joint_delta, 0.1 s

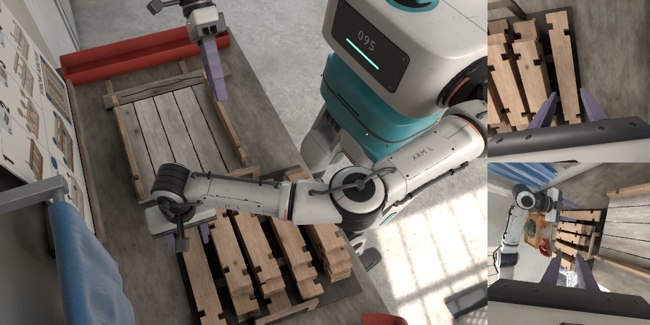R joints 112 65 -99 118 -54 56 57, 417 -109 1091, 12 69 -71, -12 -70 -70, 34. L joints 84 5 -90 46 86 -85 -60, 597 66 870, 0 0 -100, 98 -18 0, 59. Torso joints 364. Base. Camera 658 411 1709, -27 -47 -84, -87 49 1

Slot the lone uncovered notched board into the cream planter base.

L481495497489490517495500 B500500500
